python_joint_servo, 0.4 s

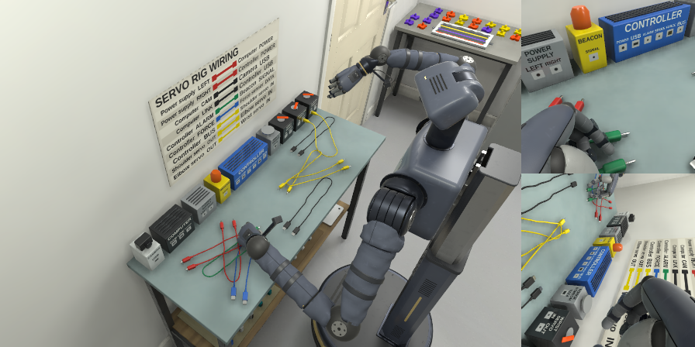R joints 104 86 -96 120 -70 46 105, 498 -300 272, 66 -3 -75, 2 100 -2, 9, tips 15 30 124, 15 64 126, 6 43 74, -10 40 66, -21 38 59. L joints -8 40 6 111 68 -64 5, 444 277 18, -9 -49 -87, -98 18 0, 12, tips 15 -28 125, 15 -65 126, 6 -44 74, -10 -40 66, -22 -39 60. Torso joints 704. Base. Camera -2 913 1172, 39 -56 -73, -82 -57 0
right.servo_j([1.824, 1.504, -1.680, 2.087, -1.230, 0.800, 1.835])
right.gripper.move(0.009)
right.move_thumb(0.015, 0.030, 0.124)
right.move_index(0.015, 0.064, 0.126)
right.move_middle(0.006, 0.043, 0.074)
right.move_ring(-0.010, 0.040, 0.066)
right.move_little(-0.021, 0.038, 0.059)
left.servo_j([-0.135, 0.697, 0.102, 1.932, 1.194, -1.116, 0.093])
left.gripper.move(0.012)
left.move_thumb(0.015, -0.028, 0.125)
left.move_index(0.015, -0.065, 0.126)
left.move_middle(0.006, -0.044, 0.074)
left.move_ring(-0.010, -0.040, 0.066)
left.move_little(-0.022, -0.039, 0.060)
torso.move(0.704)
base.move(0.000, 0.000, 0.000)

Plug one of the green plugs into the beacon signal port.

right.servo_j([1.823, 1.502, -1.680, 2.085, -1.230, 0.799, 1.834])
right.move_thumb(0.015, 0.029, 0.124)
right.move_middle(0.006, 0.044, 0.074)
left.servo_j([-0.135, 0.691, 0.095, 1.918, 1.192, -1.106, 0.080])
left.gripper.move(0.011)
left.move_index(0.015, -0.066, 0.126)
left.move_little(-0.021, -0.039, 0.059)
